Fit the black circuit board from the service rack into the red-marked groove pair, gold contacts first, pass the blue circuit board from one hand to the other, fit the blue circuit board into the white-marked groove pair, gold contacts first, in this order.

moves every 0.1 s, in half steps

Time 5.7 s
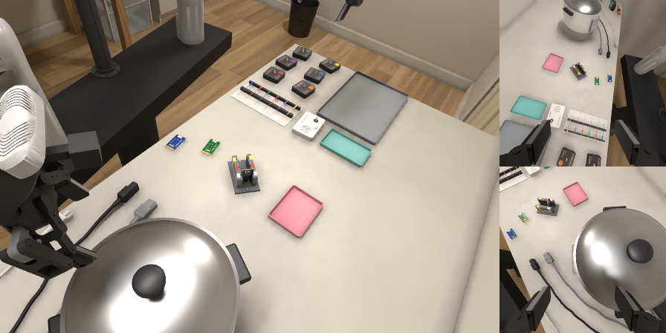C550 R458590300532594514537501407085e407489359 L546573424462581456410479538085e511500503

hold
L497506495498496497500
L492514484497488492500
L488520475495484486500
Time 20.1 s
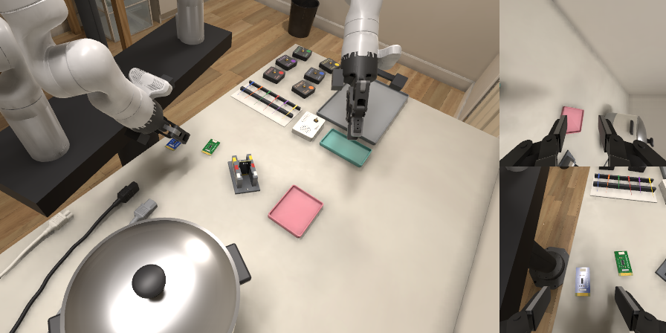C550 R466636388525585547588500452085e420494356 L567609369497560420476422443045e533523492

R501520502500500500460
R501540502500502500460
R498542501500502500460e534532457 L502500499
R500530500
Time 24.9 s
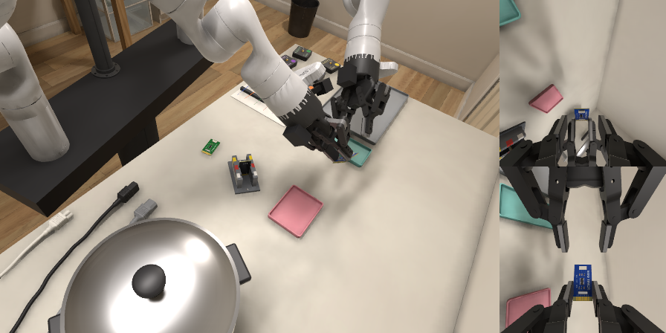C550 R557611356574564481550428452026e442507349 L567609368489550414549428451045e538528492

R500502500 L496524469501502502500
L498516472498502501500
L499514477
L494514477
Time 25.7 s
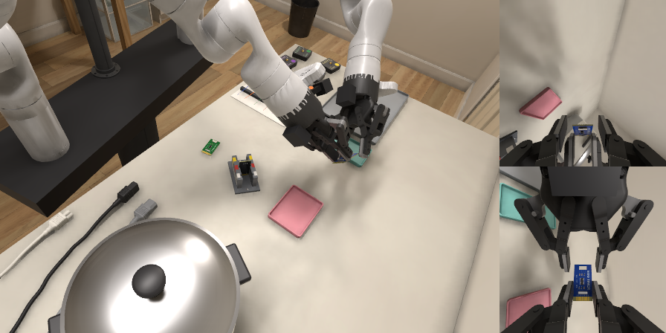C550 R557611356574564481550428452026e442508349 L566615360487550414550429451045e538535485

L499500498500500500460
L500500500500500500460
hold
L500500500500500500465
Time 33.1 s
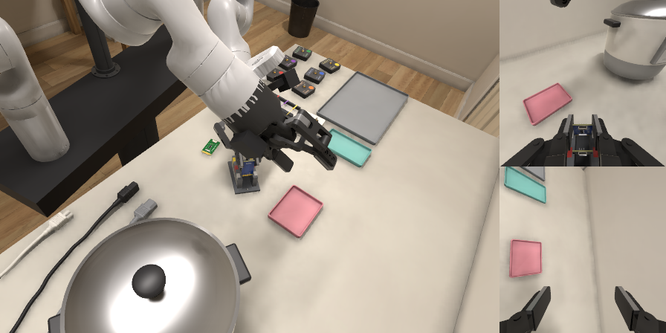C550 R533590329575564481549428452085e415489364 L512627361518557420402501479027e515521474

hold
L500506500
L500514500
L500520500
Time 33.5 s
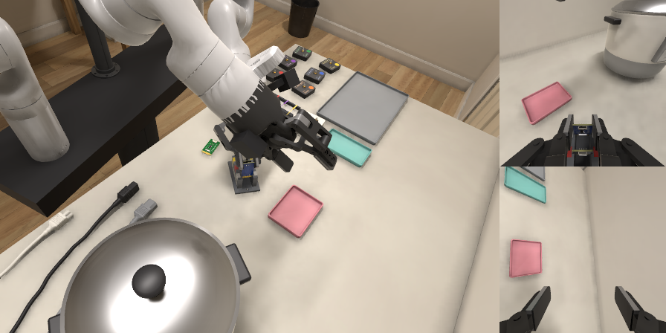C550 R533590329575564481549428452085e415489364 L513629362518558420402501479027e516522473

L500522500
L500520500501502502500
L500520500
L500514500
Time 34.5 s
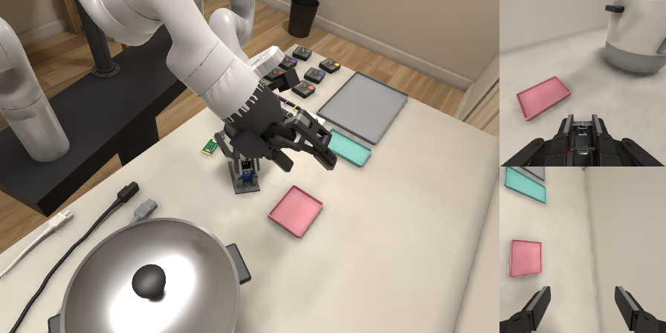C550 R533590329575564481549428452085e415489364 L513635361517558420402500480027e519528471

hold
hold
hold
hold
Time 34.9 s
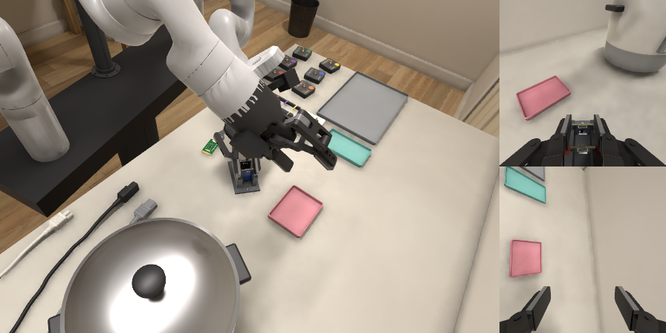C550 R533590329575564481549428452085e415489364 L512635362517557420402500479038e520528471

L499500498
L500492500
L500470500
L500442507500500500530
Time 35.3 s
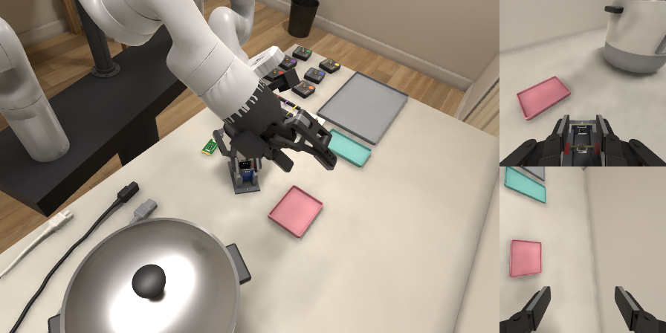C550 R533590329575564481549428452085e415489364 L512632362517558420402500480039e518526472

L495424525
L493424539502500499540
L493436536502500499540e471442549
L494456526501500502540
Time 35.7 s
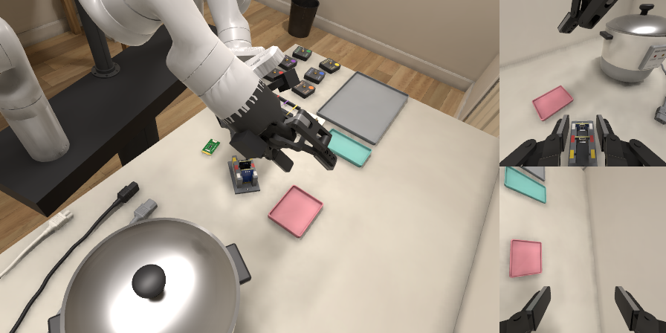C550 R533590329575564481549428452085e415489364 L511616368517558420402501480043e511511482

L499480513500498500540
L499494503500500500530
hold
hold
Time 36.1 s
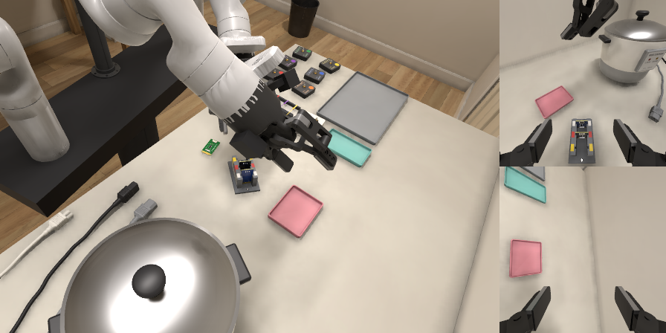C550 R533590329575564481549428452085e415489364 L510614370517558420402500480085e510509485

L502500499
hold
hold
hold
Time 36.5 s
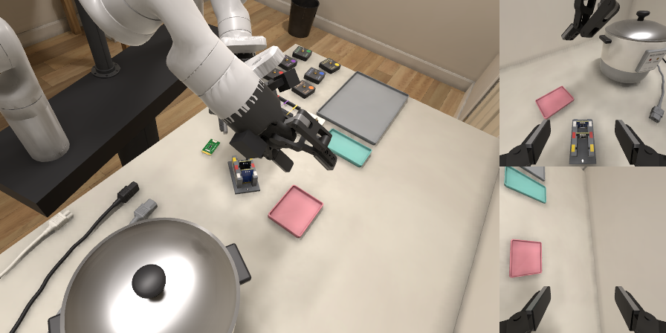C550 R533590329575564481549428452085e415489364 L511614370517558420402500480085e510509485

hold
hold
hold
hold
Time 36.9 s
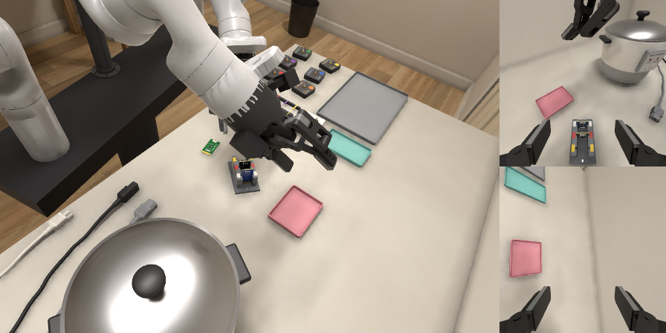C550 R533590329575564481549428452085e415489364 L511614370517558420402500480085e510509485

hold
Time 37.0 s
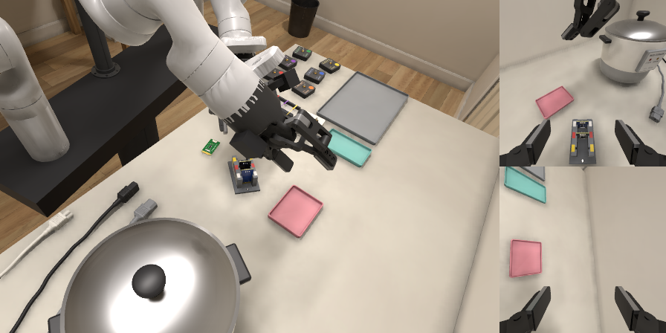C550 R533590329575564481549428452085e415489364 L511614370517558420402500480085e510509485

hold
hold
hold
hold
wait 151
done
